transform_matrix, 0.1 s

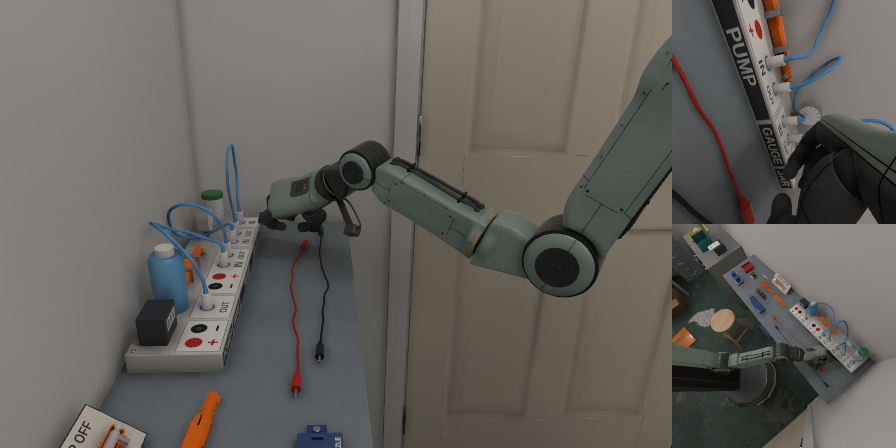R 744 -38 49, 42 -53 -74, 83 54 9, 9, tips 22 36 128, 24 77 131, 7 52 89, -13 48 80. Base. Camera 106 768 467, 51 -77 -37, -84 -55 0
matrix: -0.352 0.834 0.425 0.744 0.653 0.544 -0.527 -0.038 -0.670 0.092 -0.736 0.049; gripper: 0.009; thumb: 0.022 0.036 0.128; index: 0.024 0.077 0.131; middle: 0.007 0.052 0.089; ring: -0.013 0.048 0.080
base: 0.000 0.000 0.000

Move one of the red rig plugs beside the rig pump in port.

matrix: -0.298 0.893 0.337 0.738 0.715 0.443 -0.541 -0.048 -0.632 0.080 -0.771 0.038
